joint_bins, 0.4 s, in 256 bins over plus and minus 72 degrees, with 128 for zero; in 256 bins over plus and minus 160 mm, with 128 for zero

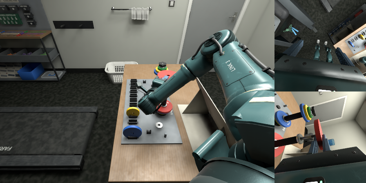R joints 99 50 -146 105 -163 110 53, 469 -499 280, 41 -91 -1, 1 -1 100, 14. L joints 126 23 -115 63 123 -97 34, 548 179 496, 0 0 -100, 0 -100 0, 110. Torso joints 498. Base. Head -36 39. Camera 100 -52 657, 63 -46 -63, -59 -81 0

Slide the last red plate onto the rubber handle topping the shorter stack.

125 127 128 125 128 128 130 1 128 128 128 128 128 128 128 255 128 128 128 128 128 128
